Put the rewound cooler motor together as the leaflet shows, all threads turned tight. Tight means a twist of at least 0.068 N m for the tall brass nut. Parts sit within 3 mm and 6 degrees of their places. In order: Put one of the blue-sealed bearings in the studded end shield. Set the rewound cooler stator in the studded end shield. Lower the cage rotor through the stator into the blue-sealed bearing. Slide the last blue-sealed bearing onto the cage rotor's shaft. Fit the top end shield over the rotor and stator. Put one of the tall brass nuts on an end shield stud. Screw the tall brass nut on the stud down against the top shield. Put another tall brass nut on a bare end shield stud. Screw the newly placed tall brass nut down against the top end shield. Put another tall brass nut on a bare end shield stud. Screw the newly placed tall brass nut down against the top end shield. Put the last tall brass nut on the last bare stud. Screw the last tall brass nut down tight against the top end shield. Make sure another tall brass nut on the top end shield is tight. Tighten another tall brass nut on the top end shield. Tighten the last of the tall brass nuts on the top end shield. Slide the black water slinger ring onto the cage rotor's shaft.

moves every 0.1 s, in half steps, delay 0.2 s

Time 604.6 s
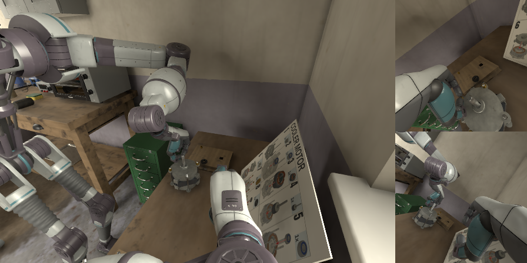C531 R510592325507582556510443582019t524531633i525586635m508554593e399575262 L476613395500600499453499411000t524455633i527429635m509446593e473532479

Lm500500497
Lt501495498i501503498m500501496
Lt501496499i501503499m500500496
L502500500500510500500m500500496e504480497
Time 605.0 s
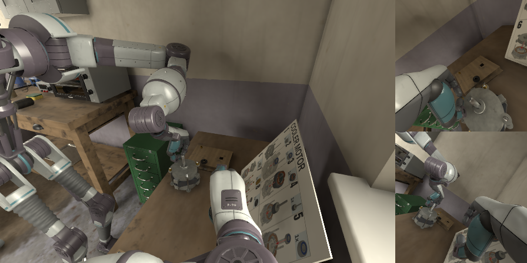C531 R510592325507582556510443582019t524531633i525586635m508554593e399575262 L476613395500600500455500411000t524456633i527431635m509446591e473532478

L502500500500524500500m500500496e506456499
L502500502500560500500t501495498m500500496e499442520
L503502504500598500500t501496498i500503499m500500496
L503502506500614500500m500500496
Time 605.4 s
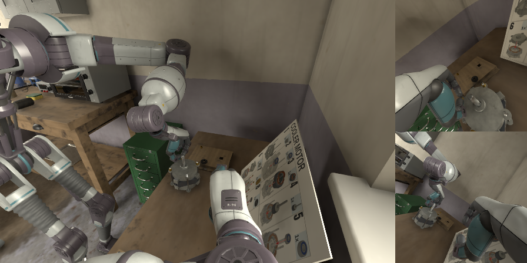C531 R510592325507582556510443582019t524531633i525586635m508554593e399575262 L477613395500600500445500417000t524455633i528431635m509446585e474528478

L503500506498614500500t501495498i500504498m500499497
L503500504498612500500t501494498m500499497e446460613
L503500504498614500500t501493497i501505498m500499498e436458615
L503500504496614501500t501492496i501506497
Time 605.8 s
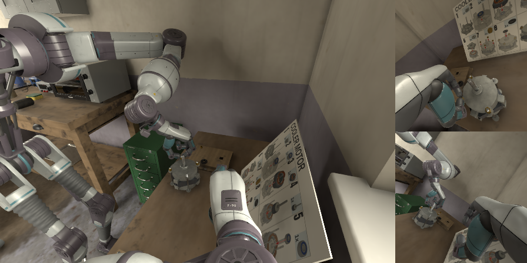C531 R510592325507582556510443582019t524531633i525586635m508554593e399575262 L477613395500600501405500470000t524456633i527431635m509446581e469519492

L502502502496610501500e435460592
L502502502496602501500t500494497i501506497
L502500502496570501500t500498499i500502499
Lt500501500i500501500e481500521
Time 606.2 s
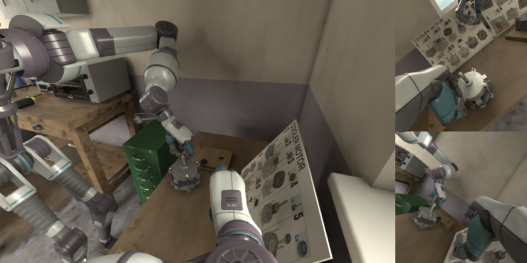C531 R510592325507582556510443582019t524531633i525586635m508554593e399576262 L478613395501600502416500555000t525454633i527430635m509445579e457510512

L500502502498494502500t500502500i500499500e490524516
L499502504498472502500e495540507
L496502503500440500500t500502500i500499500e516542484
L496502501500410500500t500503500i500497500
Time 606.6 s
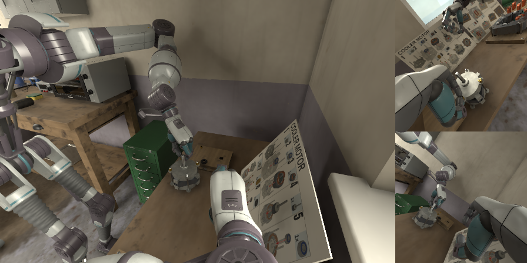C531 R510592325507582556510443582019t524531633i525586635m508554593e399575262 L479613395501600500428500570000t525455633i527430635m509445579e453508517

L496502499500392500500t500503500i499497499e559544417
L496502499502384500500i499497499m500500501
L497498496504382497500i500498500m500501506e571542380
L495502497504386499500m500500507e565532375
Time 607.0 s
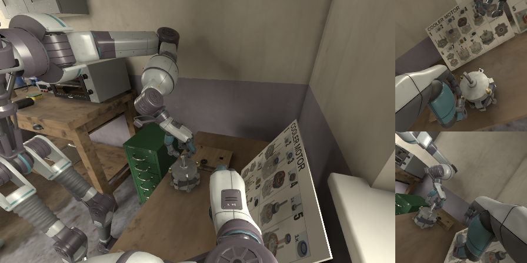C531 R510592325507582556510443582019t524531633i525586635m508554593e399575262 L478614396499600499401499512003t524458633i527426635m509445579e458517510

L497500494504390499500t500497500i500501501m499501512e552532385
L497500494504384499500t500494500i500504500e538550399
L497500494504388499500i501505500m500500505e524558418
L497500496506426499500t500501500i501505500e516530445
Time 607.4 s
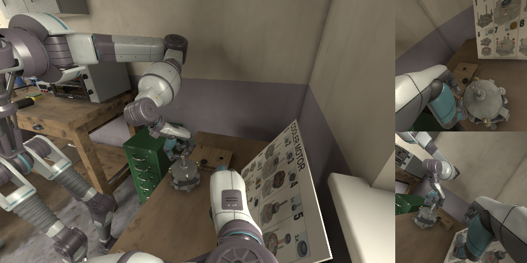C531 R510592325507582556510443582019t524531633i525586635m508554593e399575262 L477614395499600498416499445003t524458633i527425635m509446588e470524489

L500500498504470501500i500505500e510498470
Li500505500e508480485
L500502500502504500500t500498499i500501499e507478493
L498500500500516500500t501495498i501503498m500500497e502482500
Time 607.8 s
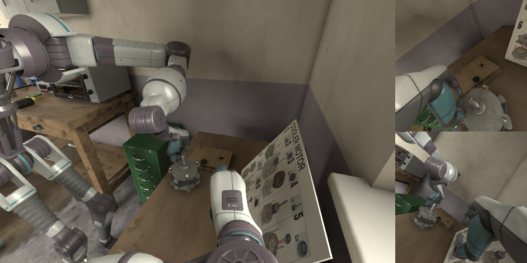C531 R510592325507582556510443582019t524531633i525586635m508554593e399575262 L477613395500600500456500410000t524457633i527431636m509446593e473531478

L500500500500534500500t501492496i501505496m500501496
L502500502500572500500i501507496m500500496e491462538
L503500504500604500500t501492497m500500496
L503500504500616500500m500500496
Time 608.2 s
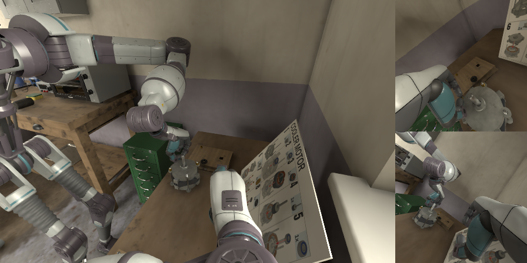C531 R510592325507582556510443582019t524531633i525586635m508554593e399575262 L477614395500600500441500419000t524456633i527431635m509446589e474527478

L503500506498614500500m500500496
L503500504498612500500m500500496e440462618
L503500504498612500500
L503500504498612500500m500500496e431462605
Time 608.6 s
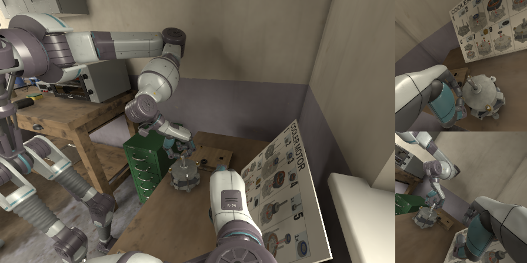C531 R510592325507582556510443582019t524531633i525586635m508554593e399576262 L478613395500600501401500486000t525456633i527431635m509446584e468518494

L503500504496610503500e438456584
L503500504496594503500t500495498i501505498m500500499
L503500504496556501500t500499500i500502500m500500502
L501502504496518501500t500501500i500501500e483508523
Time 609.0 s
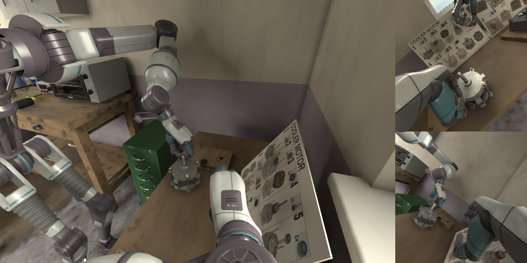C531 R510592325507582556510443582019t524531633i525586635m508554593e399575262 L478613395501600502415499552000t525455633i527430635m509446580e456509513

L501502504496488503500t500502500i500500499e488532516
L499502504498462502500t500503500i500499499
L498502502500430500500t500503500e523542474
L496502501500404500500t500504500i500497500e546544439
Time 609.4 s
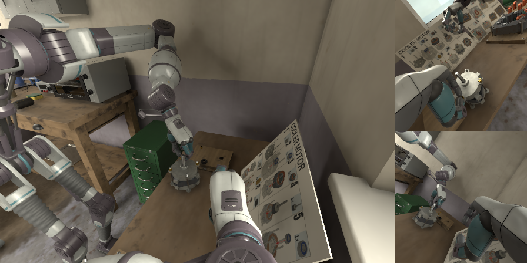C531 R510592325507582556510443582019t524531633i525586635m508554593e399576262 L479613395501600500428500569000t525455633i527429636m509446582e452509518

L496502499500386500500t500502500i500497500
L495500497502380500500i500497500m500500501e571546389
L495502497502382500500m500500506e569540377
L497500496504388497500m500500507e561530378
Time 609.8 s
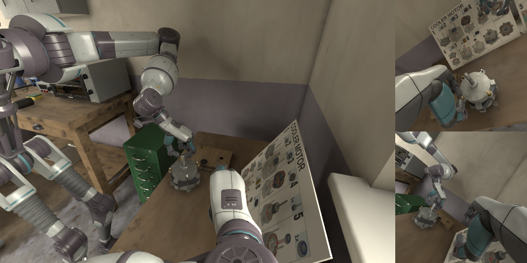C531 R510592325507582556510443582019t524531633i525586635m508554593e399575262 L478613396499600499400499506003t525459633i527426635m509446582e459517509

L497502496504388499500m500500507e547542390
L497500494504382499500m500500505e534556402
L497500496504398501500
L497500496506442501500
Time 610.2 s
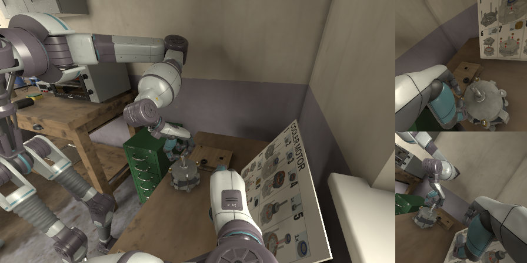C531 R510592325507582556510443582019t524531633i525586635m508554593e399575262 L477613395500600498426499433003t525459633i527425635m509446590e470525487

L500500500504480499500
L500500500502496500500
hold
hold
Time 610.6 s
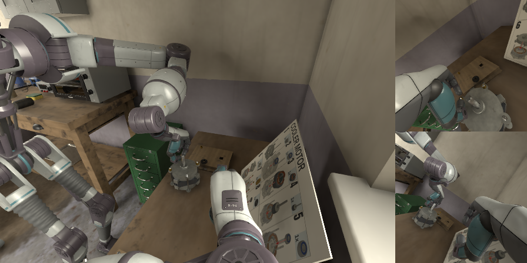C531 R510592325507582556510443582019t524531633i525586635m508554593e399575262 L477614395500600500454500411003t525459633i527425635m509446592e473533478

L498500498500498500500t500497500i500503500m500500501e503490493
L494500499500496500500t499495500i500505500e505484493
L496500501500498500500i500505500e503488493
Lt500496500i501505500e502494498
